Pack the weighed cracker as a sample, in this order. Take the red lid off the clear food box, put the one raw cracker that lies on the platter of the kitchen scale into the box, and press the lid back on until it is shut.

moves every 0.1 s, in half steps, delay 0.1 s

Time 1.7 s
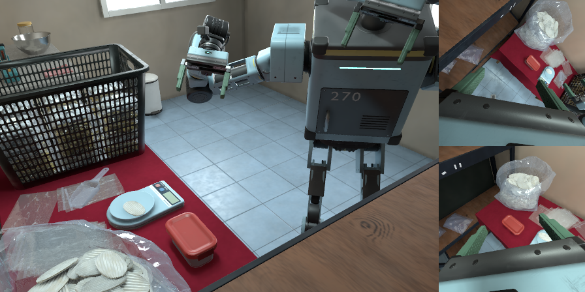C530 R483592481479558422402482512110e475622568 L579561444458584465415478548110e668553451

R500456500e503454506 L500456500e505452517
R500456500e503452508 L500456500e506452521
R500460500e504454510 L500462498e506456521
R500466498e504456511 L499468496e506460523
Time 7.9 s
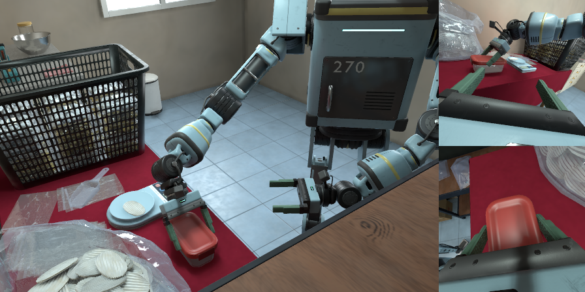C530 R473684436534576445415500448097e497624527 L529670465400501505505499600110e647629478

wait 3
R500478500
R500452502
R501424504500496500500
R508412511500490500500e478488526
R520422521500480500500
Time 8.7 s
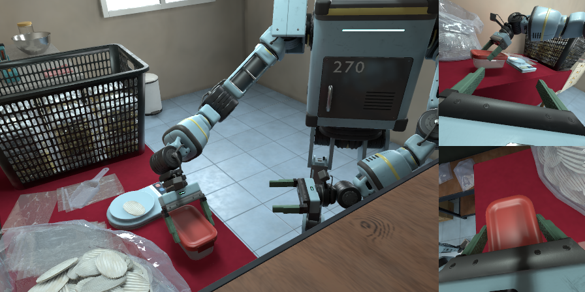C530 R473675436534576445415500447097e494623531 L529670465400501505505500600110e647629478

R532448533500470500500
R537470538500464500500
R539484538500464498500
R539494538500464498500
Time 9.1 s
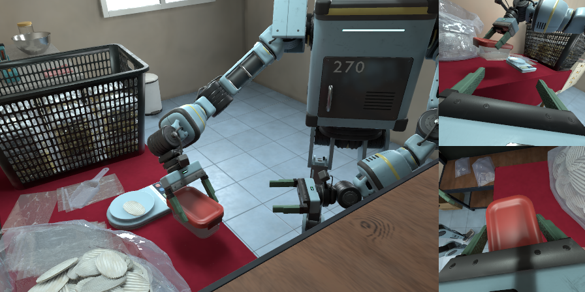C530 R479663442544577453427499431097e490621536 L529670465400501505505499600110e647629478

R537498538500464500500
R537500540500462500500
R535500541500464500500
R537500540502464500500
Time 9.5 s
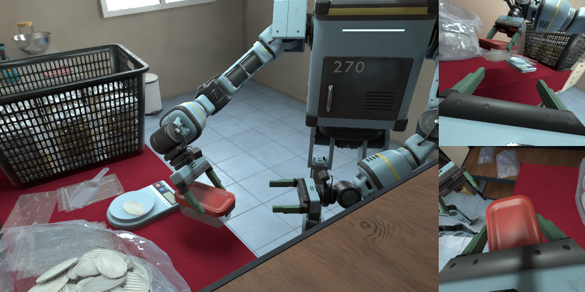C530 R487662451555576467449499414097e489621539 L529670465400501505505499600110e647629478

R541498540502464500500
R547498539500464498500
R555500539500464500500
R573500534500466500500e510518510
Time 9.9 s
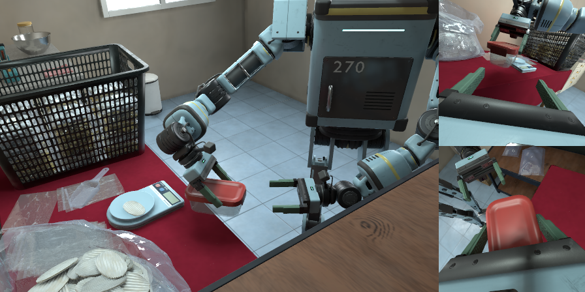C530 R496662459562576483473500404097e489621541 L529670465400501505505500600110e647629478

R588498527500470500500
R594500516500482500500
R592496504500492500500
R575498499
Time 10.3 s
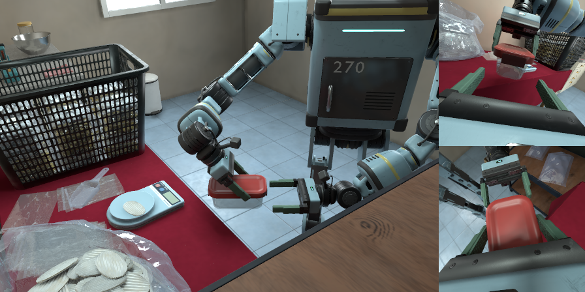C530 R514662465564577496494500400097e491625543 L529670465400501505505500600110e647629478

R550498497500500498500
R526500498
hold
hold
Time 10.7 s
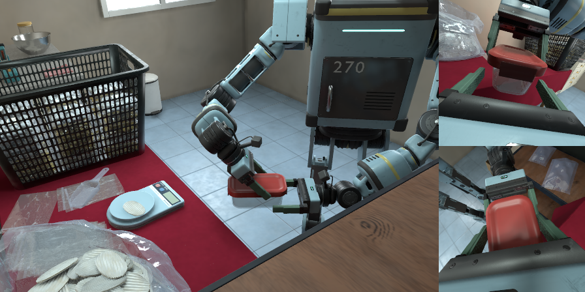C530 R526662465564576497495500400097e493628543 L529670465400501505505500600110e647629478

hold
hold
R512500498 L500500502500500502500
R522500498
R528500497
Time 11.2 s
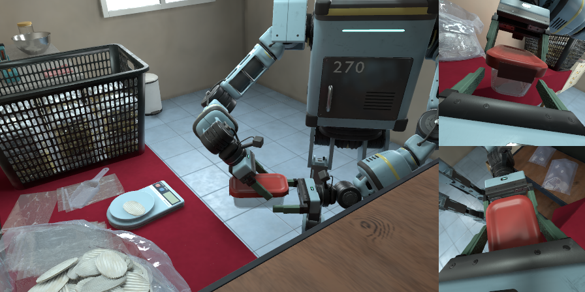C530 R527662465565576497495500400097e494628543 L529670465400500505505499600110e647629478

R528498495
R528500495
R524500498
R514500500
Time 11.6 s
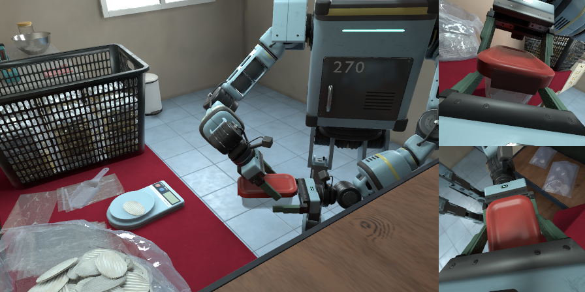C530 R534662464565576497495500400097e495629542 L529670466400500505505499600110e647629478

hold
hold
L500500500500500500460
L500500500500500500460
L500500500500500500460
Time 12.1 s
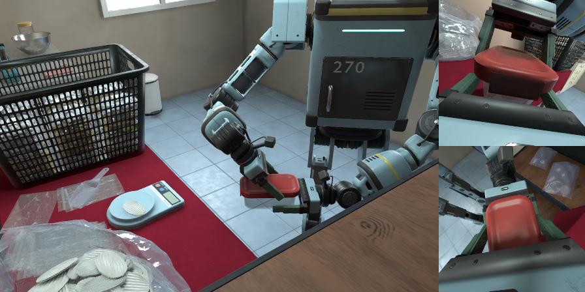C530 R535662464565576497495500400097e496630542 L529670466400500505505499600106e647629478

L500500500500500500460
L499500504500500500460
L499498504500500500490
L499500504500500500490
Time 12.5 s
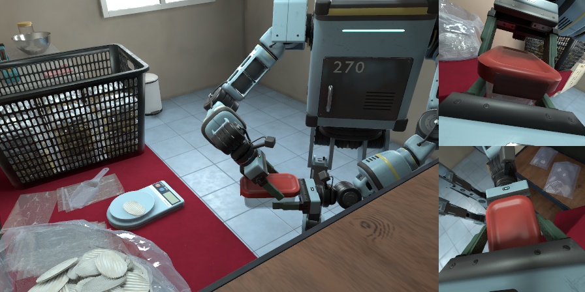C530 R535662465565576497495501400097e496630542 L529671465400500505505499600076e647629478

L499498504500502500490
hold
hold
L499500504
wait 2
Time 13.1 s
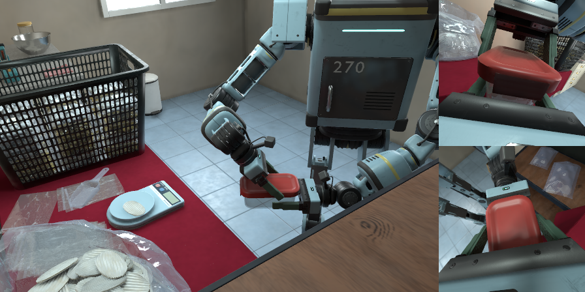C530 R535662464565576497495501400097e496630542 L529670465400500505505499600076e647629478

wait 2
R500486498
R500472498
R499462496e499496494
R501456496
R500466500
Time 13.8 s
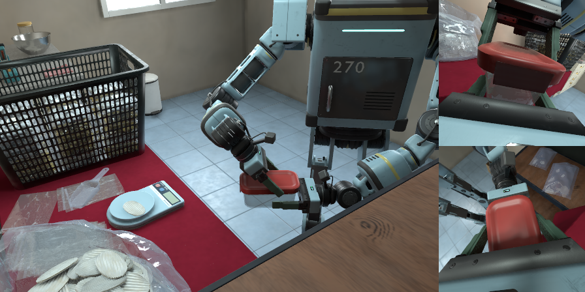C530 R535658464564576497495500400097e495629541 L529671465400500505505499600076e647629478

R500468500
R500468500
R500470500
R500482500
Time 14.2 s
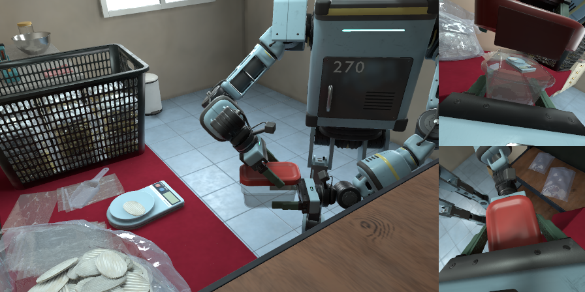C530 R535651464564576497495500400097e494627540 L529671466400500505505499600076e647629478

hold
hold
R476500488500512500500
R449500476500524500500
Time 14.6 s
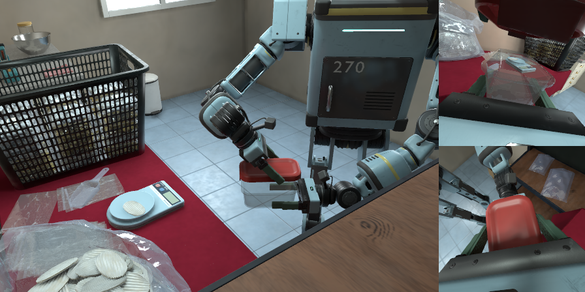C530 R535648464565576497495500400097e493626540 L529670466400500505505499600076e647629478

R423500465500534500500
R405502455500542500500
R396508451500548500500
R396518451500548500500
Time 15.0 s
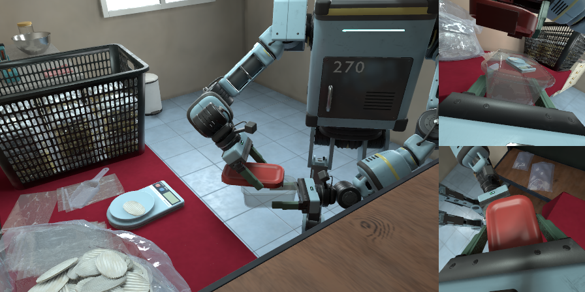C530 R519648457562576482472500404097e491624541 L529670465400500505505499600076e647629478

R399534455500546502500e502502498
R405550457500544502500
R416568462500540502500
R423578465500536502500
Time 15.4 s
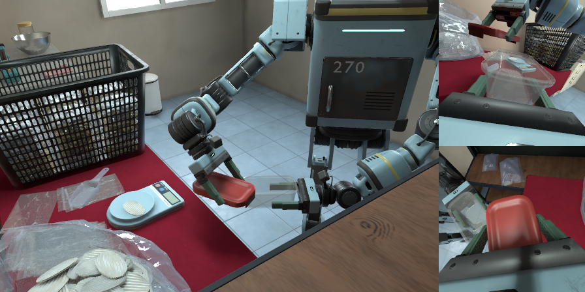C530 R498655447553576462441501419097e491623541 L529671466400500505505499600076e647629478

R427586468500534502500
R432588469498532500500
R438588470498528500500
R447588475500524502500
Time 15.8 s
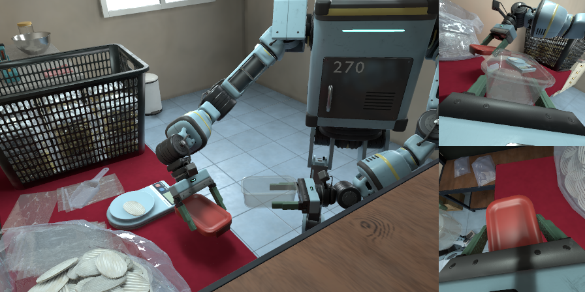C530 R481672440541576450423501437097e494625535 L529670465400500505505499600076e647629478

R467576483500516502500
R484564491500508502500
R495552495
R500544498502502502513
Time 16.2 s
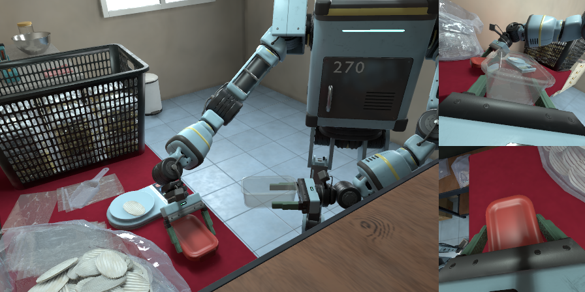C530 R473688436535576445415500447097e499624525 L529670465400500505505499600076e647629478

R502526500
hold
R500502502
hold
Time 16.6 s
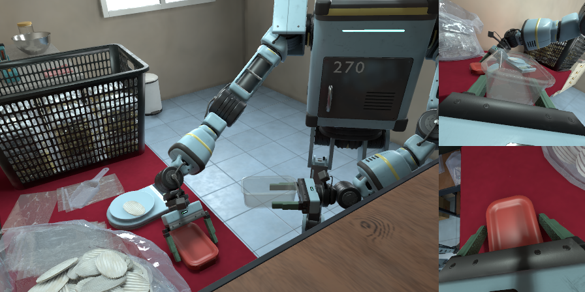C530 R473694436534576445415500448110e501623520 L529670465400500505505499600076e647629478

hold
hold
R498476500
R493450505
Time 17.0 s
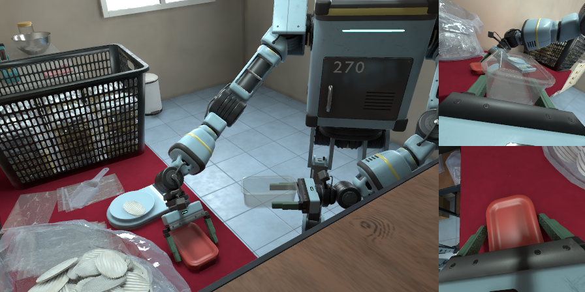C530 R473694436534577445415500448110e501623520 L529670465400500505505499600076e647629478

R475430521
R456426538500504498500e465498559
R434436552498520498500e466500573
R423452558500536500500e468502587
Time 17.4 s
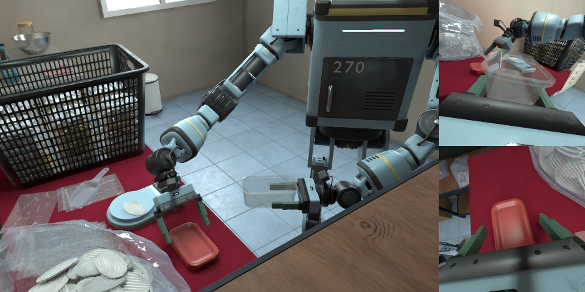C530 R466679441532577444413500450110e495624531 L529671465400500505505499600076e647629478

R420470556500550500500e476504585
R426492553500556500497
R428498551498560500500
R430500551500560500500
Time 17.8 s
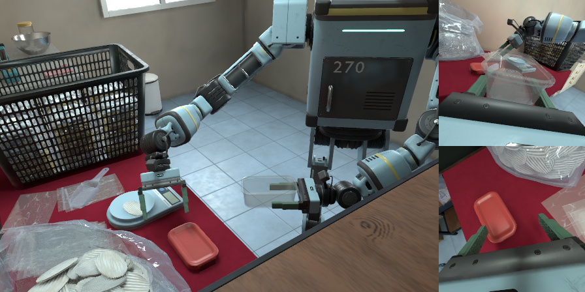C530 R452674452513577437402500480107e489625549 L529670466400500505505499600076e647629478

R430500553500560500500
R430500553500560500500
R432502554500558500500e506506534
R432502554500558500496
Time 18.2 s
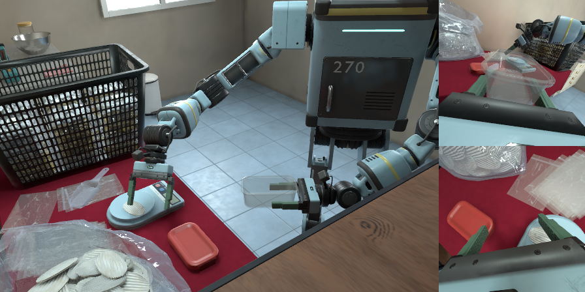C530 R435674464481576438404500529107e488624561 L529670466400500505505499600076e647629478

R434510554500560500500
R440518551500554500500
R459530535500538500500
R479538520500520500500
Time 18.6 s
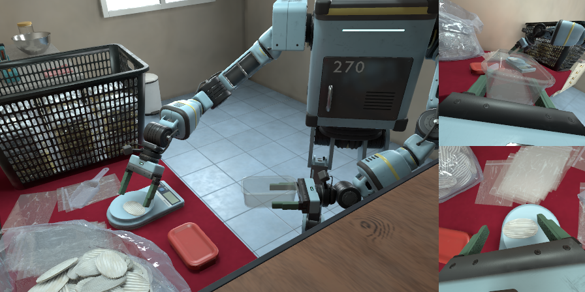C530 R422676475459576450423500564103e490627564 L529671466400500505505499600076e647629479

R493528507500508500500
hold
hold
hold
hold
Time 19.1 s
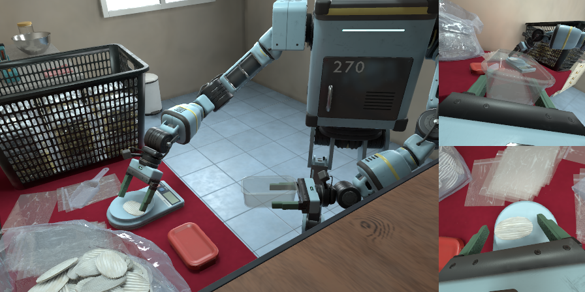C530 R420681477456576453427500568103e492629563 L529670465400500505505499600076e647629478

R500504498
R500508498
R502510498
R502512498500502500500
R500512498
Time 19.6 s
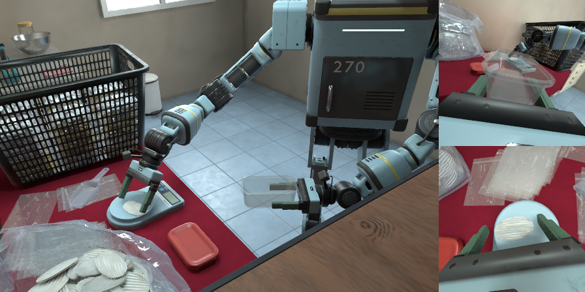C530 R420682476456576453427500568103e492629562 L529670465400500505505499600076e647629478

R500512498
R500510500
R500510500
R500510500
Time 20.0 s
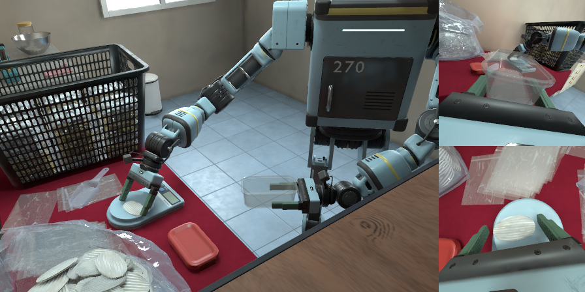C530 R420685476455576453428500569103e493630561 L529670465400500505505499600076e647629478

R500510500
R500500500
hold
hold
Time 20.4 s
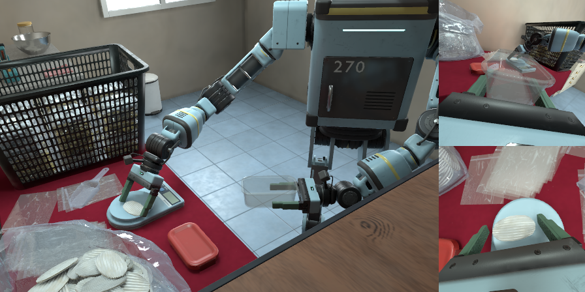C530 R420685476455576453428500569103e493630560 L529670465400500505505499600076e647629479

R500500500
hold
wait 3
R500502500500500500497
hold
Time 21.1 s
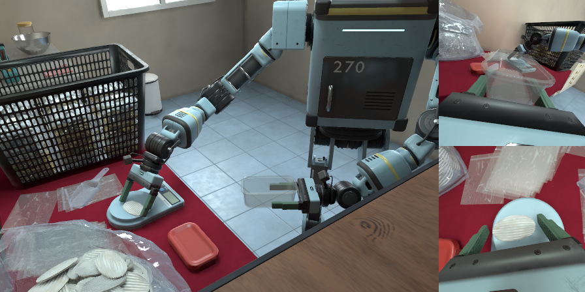C530 R420685476455576453428500569103e493630560 L529670465400500505505499600076e647629478

R502502500500500500497
hold
R500502500500500498497
hold
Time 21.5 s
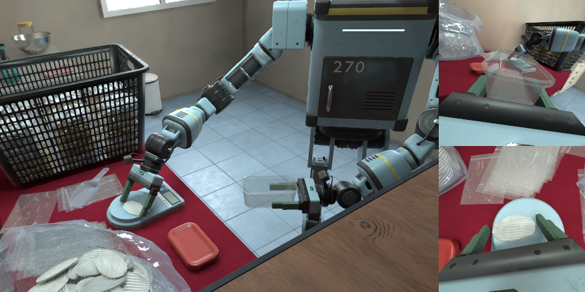C530 R420685476455576453428500569098e493630561 L529670465400500505505499600076e647629478

R500502500500500500497
hold
R500502500500500498497
hold
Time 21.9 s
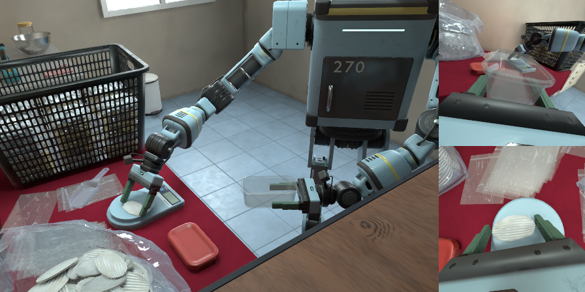C530 R420685476455576453428499569092e493630561 L529670465400500505505499600076e647629479

R500502500500500500497
hold
hold
hold
